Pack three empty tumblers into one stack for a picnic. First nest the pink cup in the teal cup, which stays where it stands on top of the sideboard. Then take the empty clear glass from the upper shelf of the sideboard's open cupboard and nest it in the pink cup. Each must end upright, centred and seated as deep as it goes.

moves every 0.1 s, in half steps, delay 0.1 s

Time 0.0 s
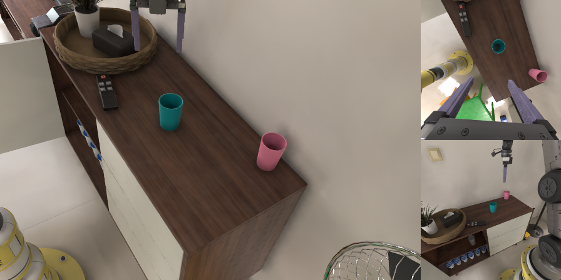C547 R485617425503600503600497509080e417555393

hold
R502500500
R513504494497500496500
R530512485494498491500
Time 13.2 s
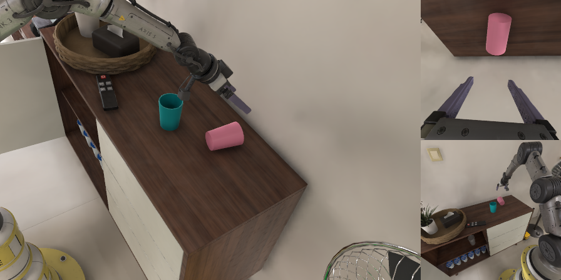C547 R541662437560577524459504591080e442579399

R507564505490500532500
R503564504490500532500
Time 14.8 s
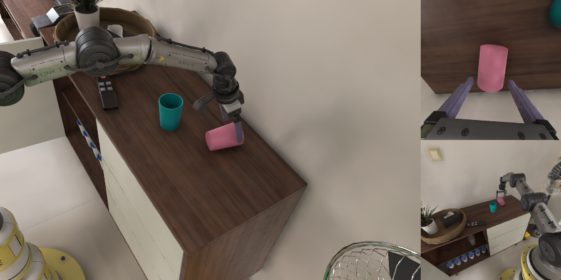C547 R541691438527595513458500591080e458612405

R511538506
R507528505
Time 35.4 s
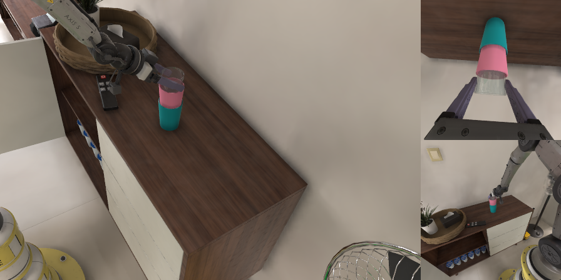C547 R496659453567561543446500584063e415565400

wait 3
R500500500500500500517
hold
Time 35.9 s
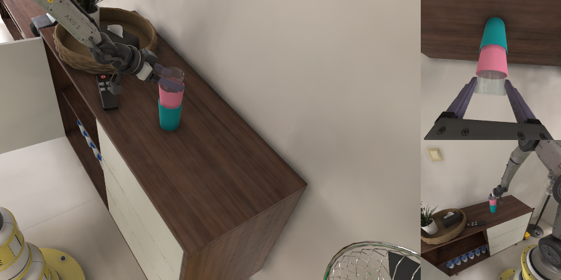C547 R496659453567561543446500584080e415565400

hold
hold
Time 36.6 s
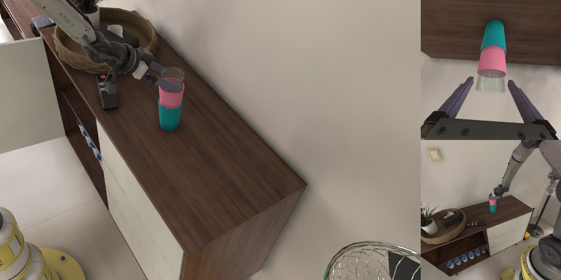C547 R491655450567561543446500584080e410561397

R448448469498500502500
R445444465
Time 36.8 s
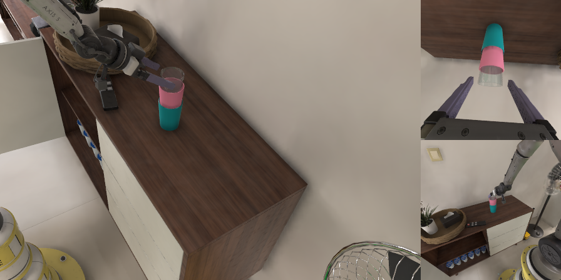C547 R485650446566561543446500584080e403557393

R449448466500500500500
R454454472
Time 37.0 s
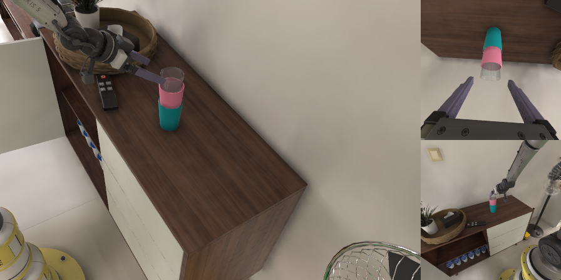C547 R480644442566561543446500584080e396553388

R466464478
R477476486
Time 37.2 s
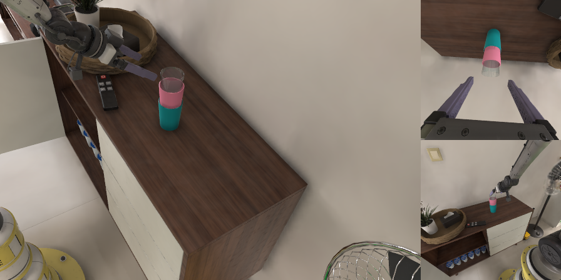C547 R475639439566561543446500584080e390550384

R488486492
hold
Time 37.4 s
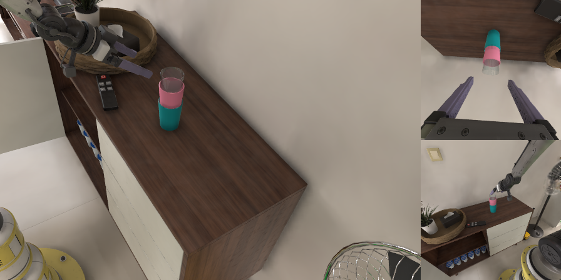C547 R474638438566561543446500584080e388550383

R500500500
hold
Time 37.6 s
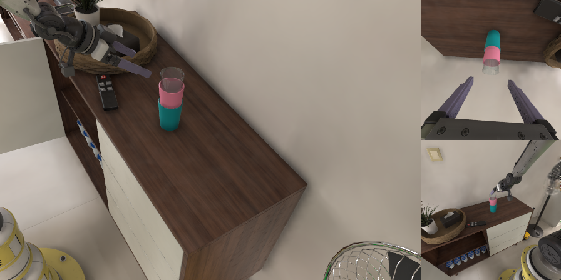C547 R474638438566561543446500584080e387550383

hold
hold
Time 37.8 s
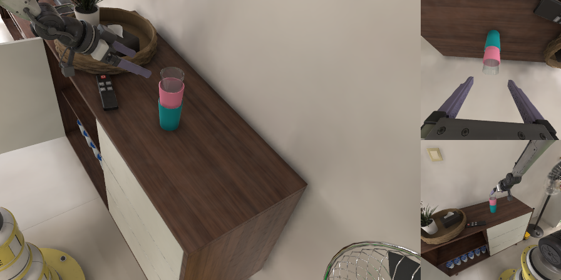C547 R474638439566561543446500584080e388550383

hold
hold
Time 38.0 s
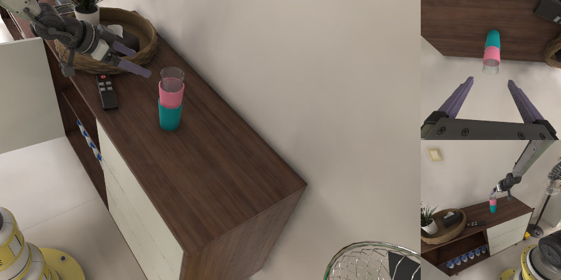C547 R474638439566561543446500584080e388550383

hold
hold
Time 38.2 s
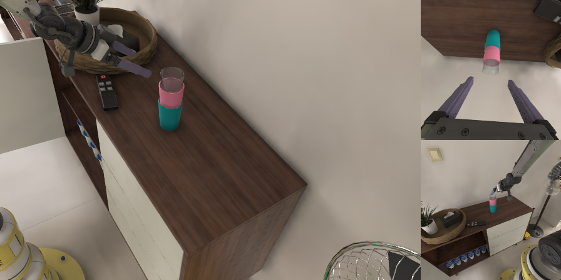C547 R474638439566561543446500584080e388550383

done
